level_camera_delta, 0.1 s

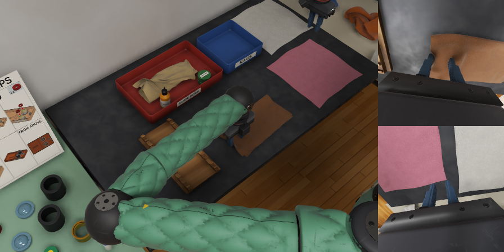R 491 1006 1220, 3 100 -4, -62 4 78, 24. L 155 1078 734, 5 100 4, 78 -7 63, 38. Base. Camera 1091, 0 81 59, 100 0 0

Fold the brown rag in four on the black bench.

R500500500 L503502502502500498497 B500500500
